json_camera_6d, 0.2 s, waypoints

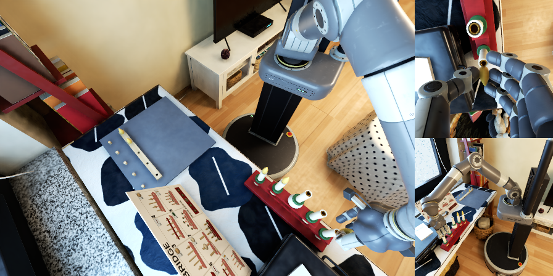R 404 269 550, 4 50 87, 85 -47 24, 13, tips 0 -19 176, 30 12 178, 0 17 178, -30 12 178. Base. Camera 831, -4 -50 -87
{"arm": {"position": [0.404, 0.269, 0.550], "rotation": [-0.528, -0.726, 0.441, 0.849, -0.473, 0.237], "gripper": 0.013, "thumb": [0.000, -0.019, 0.176], "index": [0.030, 0.012, 0.178], "middle": [0.000, 0.017, 0.178], "ring": [-0.030, 0.012, 0.178]}, "base": [0.000, 0.000, 0.000]}

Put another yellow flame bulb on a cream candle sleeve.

{"arm": {"position": [0.405, 0.272, 0.557], "rotation": [-0.528, -0.725, 0.442, 0.849, -0.473, 0.238], "gripper": 0.000, "thumb": [0.000, -0.015, 0.175], "index": [0.030, 0.012, 0.178], "middle": [0.000, 0.011, 0.176], "ring": [-0.030, 0.012, 0.178]}, "base": [0.000, 0.000, 0.000]}
